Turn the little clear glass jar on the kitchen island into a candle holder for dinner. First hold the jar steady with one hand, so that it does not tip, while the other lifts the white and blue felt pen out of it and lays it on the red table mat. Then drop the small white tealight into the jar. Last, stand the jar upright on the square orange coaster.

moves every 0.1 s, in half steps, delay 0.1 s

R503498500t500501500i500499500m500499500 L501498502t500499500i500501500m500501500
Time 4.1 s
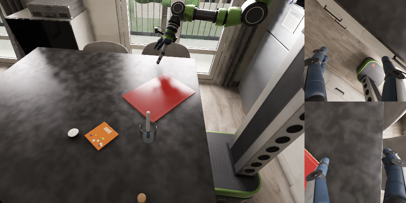C544 R509614464455589504496494600126t500425646i512574647m488574647e615554455 L569615253478597488453500588126t500575645i512426647m488426647e609554328

R503498488498496504500t500509500i500491500m500491500 L496498511499502506500t500491500i500509500m500509500
R503494465493492508500t500512500i500488500m500488500 L486500527499506511500t500488500i500512500m500512500
R503490433491484515500t500511499i500489499m500489499 L473500550498512520500t500489500i500511500m500511500
R503486405486478521500t500510499i500490499m500490499 L461500570497518528500t500489500i500511500m500511500
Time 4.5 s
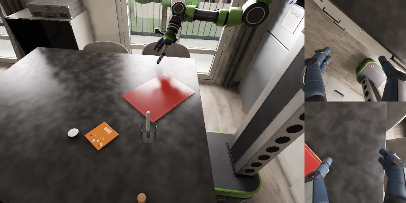C544 R509613459452588499491496600108t500437646i512562647m488562647e617555455 L566615257473596488456498590109t500564646i512438647m488438647e610554331

R506484385483474527500t500511500i500489500m500489500 L452502584497520535500t500489500i500511500m500511500
R507484377480470529500t500512500i500488500m500488500 L446502589496522539500t500489500i500511500m500511500
R505482375480470529500t500512500i500488500m500488500 L446502589496522539500t500497500i500502500m500502500
R504482374480468529500t500512500i500488500m500488500 L446502589496524539500t500488500i500509500m500509500
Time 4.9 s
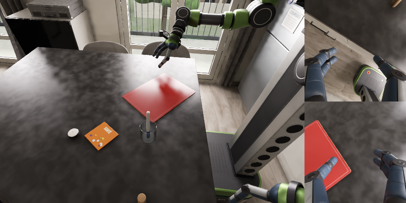C544 R509610437440578481475504597080t500450645i512548647m488548647e623555453 L556615272451587491469492595086t500552646i512449647m488449647e612555342

R503484375478468530500t500512500i500488500m500488500 L446502587497524541500t500497500i500502500m500502500
R504484377478468530500t500512500i500488500m500488500 L446502587497524541500t500489500i500509500m500509500
R504484377478468530500t500512500i500488500m500488500 L448502585497522541500t500503500i500499500m500499500
R504484377479468532500t500512500i500488500m500488500 L448502585497522541500
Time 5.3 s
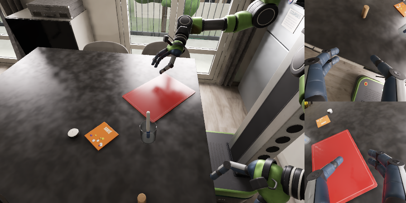C544 R509607417433565463458509590055t500463646i512536647m488536647e623555453 L547615286433574497483489598073t500544646i512454647m488454647e614555348

R502484378479468532500t500504500i500497500m500497500 L448502585497522541500
R502484378480468529500t500511497i500491498m500491498 L448504585496524539500
R502482378480468529500t500503500i500498500m500498500 L448504585496524539500
R503484375480468529500t500510498i500492499m500492499 L448504585496524539500
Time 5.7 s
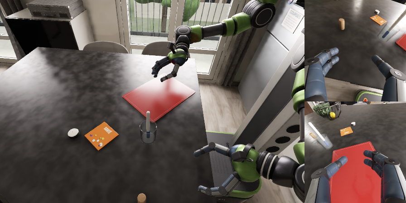C544 R509604395432547443440509580034t500474644i512526646m488526646e619555452 L537615301418556506500490599080t500549646i512452647m488452647e617554353

R501484373478468530500t500498501i500501501m500501501 L446504587497524541500
R500482372478468530500t500505499i500495499m500495499 L445504588497524541500
R501482373480468529500t500496502i500502501m500502501 L445504585497522538500
R501482379483470527500t500497501 L447502584497522535500
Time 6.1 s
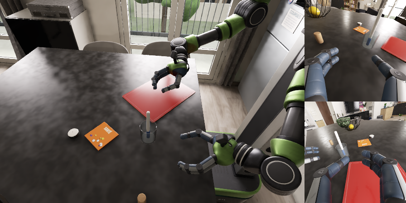C544 R509601369439524424423505564028t500478645i512523646m488523646e605553447 L525616319407532519518495598080t500550646i512452647m488452647e618554350

R501486399485476522500 L455502569498518530500
R501488425488482517500i500501500m500501500 L467500555499514524500
R504492453493488511500 L481500533498508514500
hold
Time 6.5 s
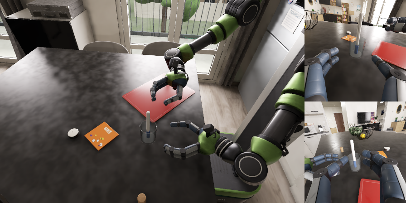C544 R509599353447511416416500554033t500474646i512525647m488525647e593549439 L518616329405518527527500596080t500550646i512452647m488452647e616555346

L499498506500502503500
hold
hold
hold
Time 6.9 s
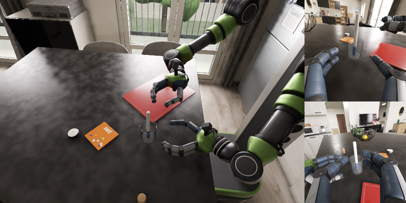C544 R510598353448510415415500553034t500474646i512525647m488525647e592548439 L518616330405517527528500596080t500550646i512452647m488452647e616555346

hold
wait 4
R502496503
Re508514504 L501496502e507510505
Re515526506 Le512520511
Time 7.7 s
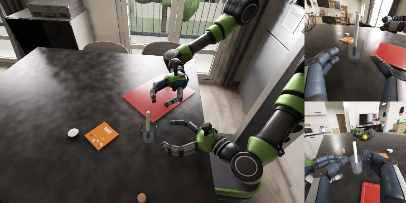C544 R509598353448511415415500553034t500474646i512525647m488525647e592548439 L518616330405517527528500596080t500550646i512452647m488452647e615555345

Re519538508 Le515530516
Re520544509 Le518534516
Re520550509 Le518540516
Re520554509 Le519544518
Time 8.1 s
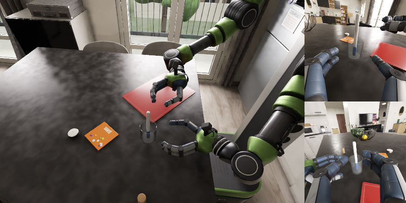C544 R509598353448511416415500553034t500474646i512525647m488525647e596556441 L518616330405518527528500596080t500550646i512452647m488452647e618561348

Re519556508 Le519546518
Re519556508 Le518546516
Re516554507 Le515546516
Re512552506 Le514544514
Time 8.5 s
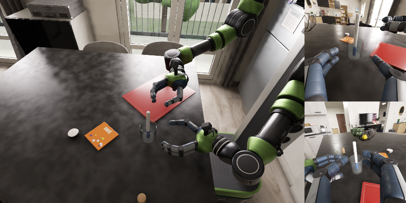C544 R509598353448511416415500553034t500474646i512525647m488525647e599564442 L518616330405518527528500596080t500550646i512452647m488452647e621567351

Re511548504 Le512542511
Re508542504 Le510538510
R503500500e507534502 L504500502e509532508
Re504526502 Le507524505
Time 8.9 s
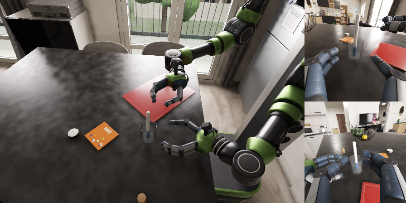C544 R509598353448511416415500553034t500474646i512525647m488525647e601573443 L518616330405518527528500596080t500550646i512452647m488452647e623575353

L501500502
hold
hold
hold
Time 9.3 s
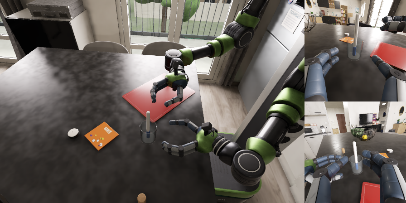C544 R510598353448511415415500553034t500474646i512525647m488525647e602576443 L518616330405517527528500596080t500550646i512452647m488452647e624578354

R498500494t500501500 L488502504t500496500i500504500m500504500
R493500485t500504499i500497499m500497499 L472506507
R486502473t500503500i500497500m500497500 L452508513i500504500m500504500
R480504465t500503499 L440512515t500500499i500500499m500500499
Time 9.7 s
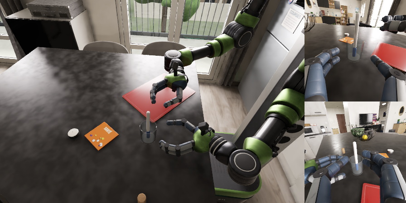C544 R509598351448511415415500553030t500476645i512524646m488524646e601576442 L514617330405517527528500596074t500546646i512455647m488455647e623578353

R478504459t500501500 L437512517t500496500i500503500m500503500
R476504458t500503499i500498499m500498499 L444510517t500498500i500502500m500502500
R479504461t500499501i500499500m500499500 L457506514t500496500i500503500m500503500
R481504464 L470504511i500503500m500503500
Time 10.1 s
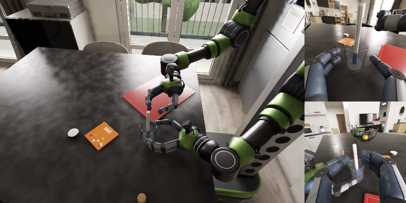C544 R504600343448511415415500553025t500479645i512521646m488521646e593572437 L503619333405517527528500596069t500544646i512457647m488457647e618579346

R484502467t500499501 L483500508t500495500i500505500m500505500
R485500471 L494500505t500495500i500505500m500505500
R487500477 Lt500495500i500505500m500505500
R490500485 Lt500495500i500505500m500505500
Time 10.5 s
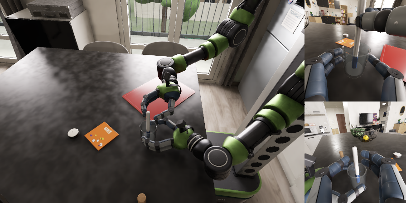C544 R500600337448510415415500553027t500477646i512521646m488521646e588570433 L500619334405517527528500596058t500538646i512462647m488462647e616579345

Lt500495500i500505500m500505500
Lt500498500i500505500m500505500
Li500501500m500501500
Rt500505500i500496500m500496500 Lt500495499i500503499m500503499
Ri500495500m500495500 Lt500490498i500506499m500506499
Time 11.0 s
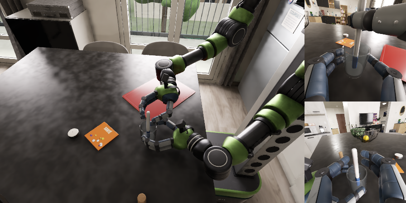C544 R500600336448511415415500553026t500478646i512521646m488521646e586569432 L500619334405517527528500596053t500536646i512465647m488466647e616579345

Rt500506500i500495500m500495500 Lt500487497i500509498m500508498
Rt500506500i500495500m500495500 Lm500508499
Rt500506500i500495500m500495500 Li500509499m500509499
Rt500506500i500495500m500495500
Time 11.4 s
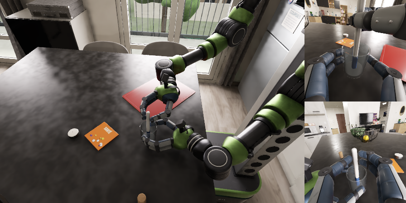C544 R500600336448511415415500553011t500486646i512514647m488514647e586569432 L500620334405517527528500596051t500534645i512466646m488466646e616579345

Rt500506500i500495500m500495500
Rt500502499i500499500m500499500
Rt500505497i500496498m500497498
Rt500509495i500493497m500494497
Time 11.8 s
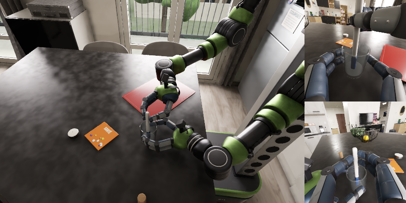C544 R500600336448511415415500553008t500488646i512513647m488513647e586569432 L500620334405517527528500596051t500534645i512466647m488466647e616579345

Rt500512494i500491496m500492496
Rt500511495i500492497m500492497
Rt500510496
hold
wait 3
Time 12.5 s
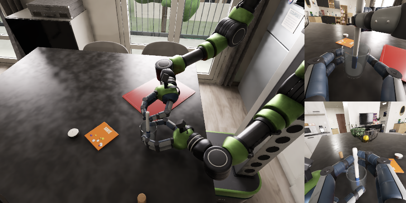C544 R500600336448511415415500553006t500489645i512512646m488512646e586569432 L500619334405517527528500596051t500534645i512466647m488466647e616579345

R504498502 L504496502
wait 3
R501482502
R501464502
R501440502
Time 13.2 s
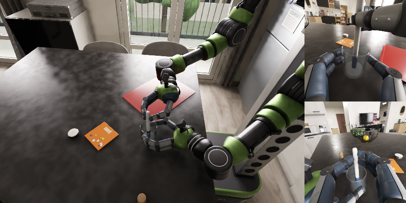C544 R500599336448511416415500553006t500489645i512512646m488512646e587569432 L500619334405517527528500596051t500534645i512466647m488466647e617579345

R504424502
R504418502
R504422502
R501438502
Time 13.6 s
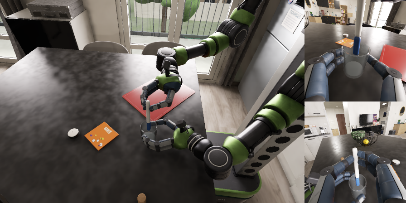C544 R500587336448511416415500553006t500489645i512512646m488512646e589570434 L500619334405517527528500596051t500534645i512466647m488466647e617579345

R501456502
R502476503
R502488503
hold
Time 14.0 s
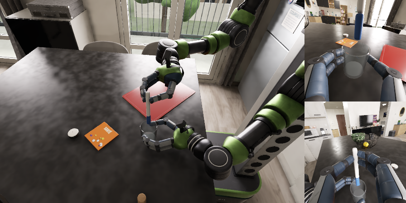C544 R500580336448511416415500553006t500489645i512512646m488512646e590571434 L500619334405517527528500596051t500534645i512466647m488466647e617579345

hold
hold
R492496512505502496500
R479494522511504488500
R462488538521506481500
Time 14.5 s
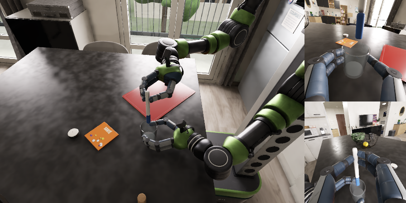C544 R499579337447513416415500553006t500489645i512512646m488512646e590571434 L500619334405517527528500596051t500534645i512466647m488466647e617579345

R452488549527506476500
R453490556532508472500
R461498557533508471500
R471504557533508471500
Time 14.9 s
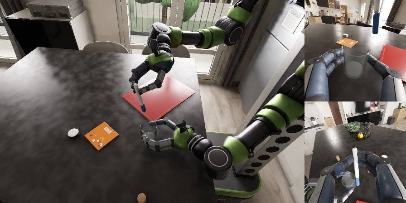C544 R490579347448537423418504557006t500489645i512512646m488512646e583568435 L500619334405517527528500596051t500534645i512466647m488466647e617579345

R478512556532508469500
R487518554533508468500
R491520553535508470500
R496522552535508470500
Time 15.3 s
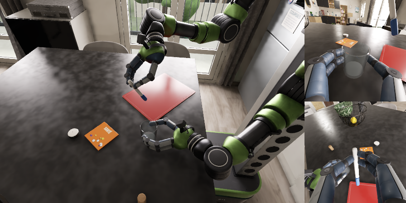C544 R487582355453558434422507562006t500489645i512512646m488512646e579566435 L500619334405517527528500596051t500534645i512466647m488466647e617579345

R497524551533510471500
R500526548532510469500
R503530549535508470500t500509496i500491496m500492497
R504530550535508470500
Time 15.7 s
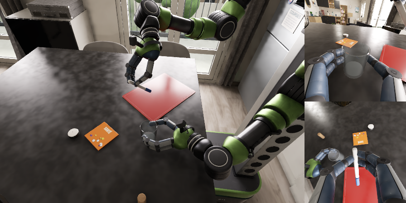C544 R486587364462578450427508568006t500489645i512512646m488512646e574563434 L500619334405517527528500596051t500534645i512466647m488466647e617579345

R507532551535508470500
R510534551532508469500
R513538548532508469500
R519542549535508470500
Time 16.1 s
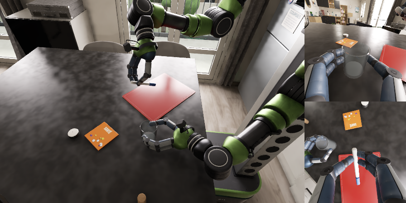C544 R488595375479593471432507573006t500489645i512512646m488512646e568558433 L500619334405517527528500596051t500534645i512466647m488466647e617579345

R526548548535508470500
R537556547535508470500
R549564545533510471500
R555572540532508472500
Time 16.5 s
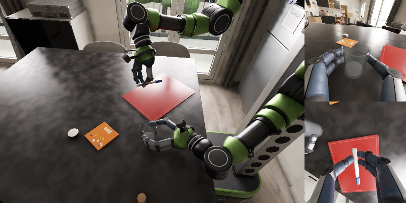C544 R494605383496600493437503578006t500489645i512512646m488512646e566556431 L500619334405517527528500596051t500534645i512466647m488466647e617579345

R557578536527506476500
R543574525519504482500
R527566514 Lt500490499i500510498m500510498
R512554506505502496500
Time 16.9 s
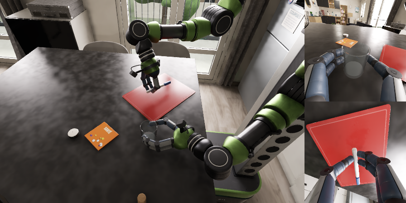C544 R501617388507600505440500580006t500489645i512512646m488512646e567557431 L500619334405517527528500596051t500534645i512466647m488466647e617579345

R505544503t500507498i500494498m500494498
R504526502t500502499i500498499m500498499
Rt500499500i500501500m500501500
Rt500498500i500502500m500502500
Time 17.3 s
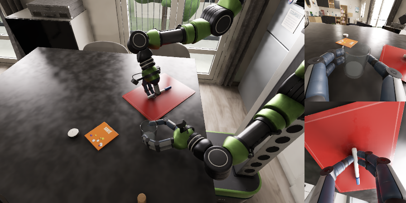C544 R502624389509599507440500580008t500487645i512513646m488513646e567556430 L500619334405517527528500596051t500535646i512467646m488467646e617579345

Rt500497500i500503500m500504500
Rt500496500i500504500m500504500
Rt500495500i500505500m500504500
Rt500496500
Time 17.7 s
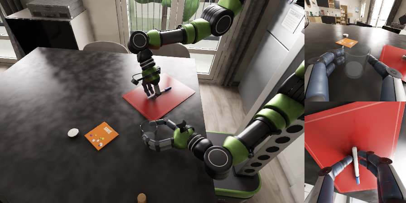C544 R502624389508599507440500580017t500483646i512517646m488517646e567556430 L500619334405517527528500596051t500535646i512467646m488467646e617579345

Rt500497500
hold
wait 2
R502478503t500491500i500509501m500509501 Lt500494499i500504499m500504499
R502456503498500501500 Lt500499500i500501500m500501500
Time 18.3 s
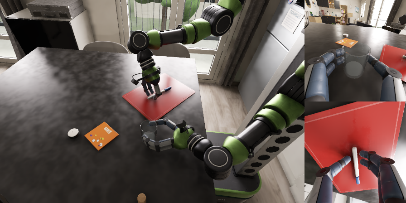C544 R502624389508599507440500580022t500480646i512519646m488519646e567556430 L500619334405517527528500596051t500535646i512466646m488467646e617579345

R501430507495502507500m500508500 Lt500502500i500499500m500499500
R502422516491506515500 Lt500503500i500497500m500497500
R503430523488510523500 Lt500504500i500496500m500496500
R504446530483512529500 L504494502t500508500i500492500m500492500
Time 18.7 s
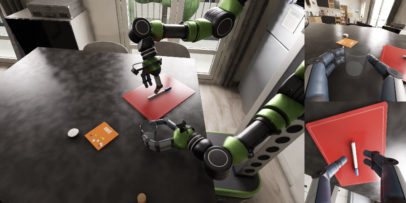C544 R502612390503600503442499581039t500471646i512527647m488527647e570559432 L500619334405517527528500596056t500538646i512464646m488464646e617579345

R503462533481514533500 L516478498499500496500t500508500i500492500m500491500
R502468534480514536500 L526460494497500490500
R502470532480514536500 L521438491493498482500i500496500
R502470532480514536500 L498428491493494478500
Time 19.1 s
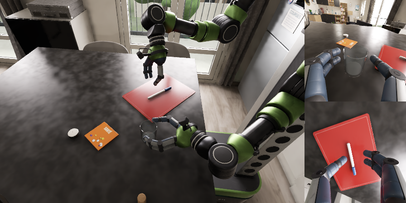C544 R501605395482598492449498586039t500471646i512527647m488528647e581568439 L503615333406521527528500596072t500545646i512457646m488456646e619579347

R502472532481514533500 L452446497491492476500
R502474532481514533500 L407474505491490479500t500496500i500505500m500505500
R501474530482514532500 L376496512492488481500t500493500i500506500m500506500
R500476526484512531500 L368504514493488482500t500496500i500503500m500503500
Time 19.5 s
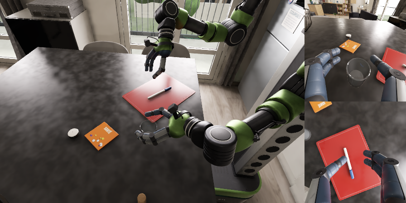C544 R501600400461591483457499590039t500471646i512527647m488528647e594574445 L493608333409535521523501597069t500544646i512457646m488457646e617579346

R502480522487510526500 L368506514493488482500t500498500i500503500m500503500
R502486516491506517500 L369506512492488481500t500495500i500505500m500505500
R503492510495504509500 L368508514491486479500
L368510514490484478500t500495500i500505500m500505500
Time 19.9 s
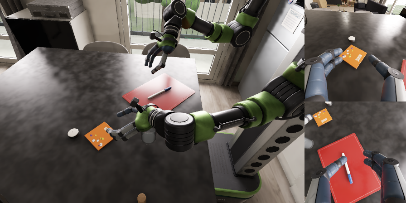C544 R500597404447582479462500593039t500471646i512527647m488528647e604577449 L466609335413548511515504599057t500538646i512463646m488463646e595577337

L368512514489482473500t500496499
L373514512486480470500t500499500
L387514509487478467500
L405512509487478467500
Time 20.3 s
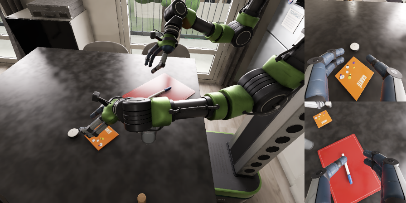C544 R500597404447582479463500593039t500471646i512527647m488528647e604577449 L446612337421561500506508599052t500535645i512466646m488466646e577572336

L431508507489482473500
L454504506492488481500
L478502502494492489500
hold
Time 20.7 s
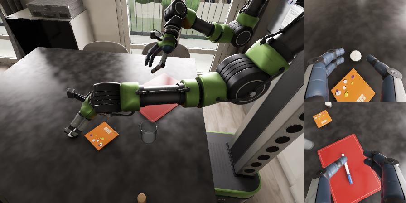C544 R500597404447582479463500593039t500471646i512527647m488528647e604577449 L433614337432572488497514599052t500535646i512466646m488466646e558561337

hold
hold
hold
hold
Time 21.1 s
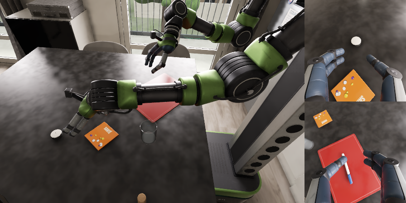C544 R500597404447582479463500593039t500471646i512527647m488528647e604577449 L433614337432573487496515599052t500535646i512466646m488466646e557561337

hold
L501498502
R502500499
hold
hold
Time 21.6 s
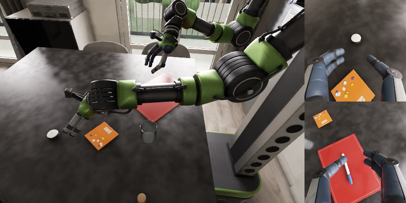C544 R500597404447582479463500593039t500471646i512527647m488528647e604577449 L433615337432573487496515599052t500535646i512466646m488466646e557561337

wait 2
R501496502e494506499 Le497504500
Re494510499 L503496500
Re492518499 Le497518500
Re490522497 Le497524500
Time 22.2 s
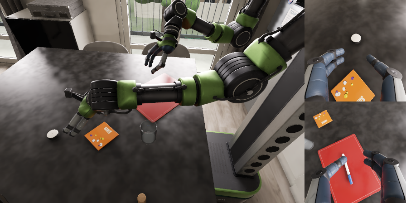C544 R500597404447582479463500593039t500471646i512527647m488528647e604578449 L433615337433573487497515599052t500535646i512466646m488466646e557562337

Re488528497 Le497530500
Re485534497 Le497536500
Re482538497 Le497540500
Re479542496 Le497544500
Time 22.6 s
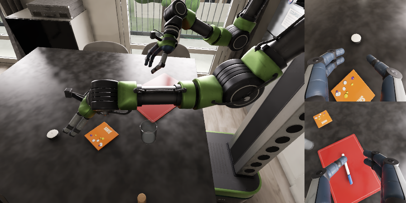C544 R500597404447582479463500593039t500471646i512527647m488528647e602584448 L433615337433573487497515599052t500535646i512466646m488466646e558569337

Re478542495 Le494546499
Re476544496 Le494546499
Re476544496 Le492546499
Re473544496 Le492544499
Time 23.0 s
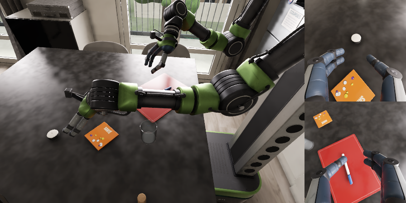C544 R500597404447582479463500593039t500471646i512527647m488528647e599590448 L433615337433573487497515599052t500535646i512466646m488466646e558575337

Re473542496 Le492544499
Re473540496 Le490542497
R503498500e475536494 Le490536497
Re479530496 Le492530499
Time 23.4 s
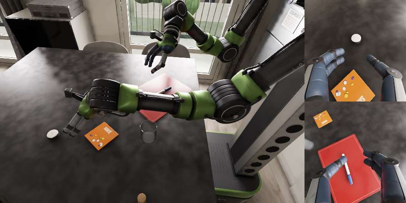C544 R500597404447582479463500593039t500471646i512527647m488528647e594599446 L433614337432572487497515599052t500535646i512466646m488466646e557586337

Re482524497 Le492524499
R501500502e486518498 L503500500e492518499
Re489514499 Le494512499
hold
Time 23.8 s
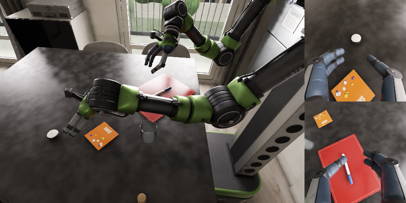C544 R500597404447582479463500593039t500471646i512527647m488528647e591603446 L433615337432573487497515599052t500535646i512466646m488466646e556590337

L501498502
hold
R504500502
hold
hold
